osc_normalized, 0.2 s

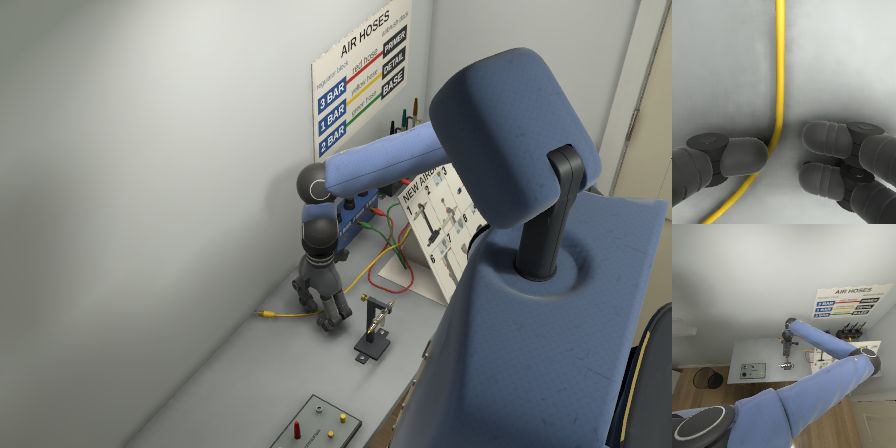R 544 -468 3, 1 3 -100, -93 37 0, 21, tips 0 -22 159, 15 21 160, -15 21 160. Base. Camera -10 582 1391, 32 -66 -68, -90 -43 -1

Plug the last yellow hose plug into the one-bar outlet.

[0.000, 0.000, 0.000, 0.000, 0.000, 0.000, 0.72, 0.000, 0.000, 0.000, 0.000, 0.000, 0.000, 0.000, 0.000, 0.000, 0.000, 0.000, 0.000]
